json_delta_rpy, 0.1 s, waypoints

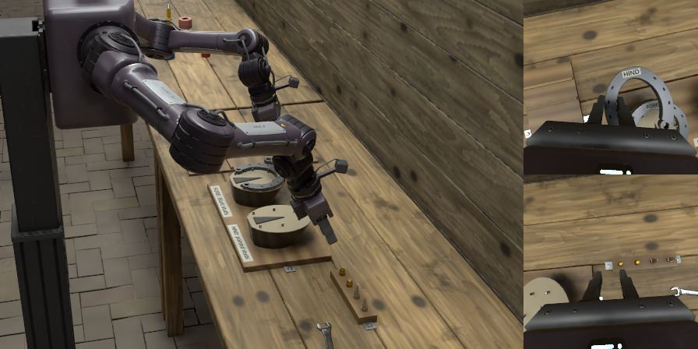R 511 -294 113, 42 0 -91, -1 -100 0, 32. L 535 168 127, 36 -10 -93, -30 -95 -1, 23. Camera -25 -1727 1029, 23 86 -45, 97 -25 2

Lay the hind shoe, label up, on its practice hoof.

{"right": {"position": {"x": 0.3, "y": 0.5, "z": 0.0}, "rotation": {"roll": -0.2, "pitch": -0.1, "yaw": 0.0}}, "left": {"position": {"x": -30.5, "y": -121.8, "z": -0.4}, "rotation": {"roll": -0.5, "pitch": 0.0, "yaw": -0.1}, "grip": 0.00}}
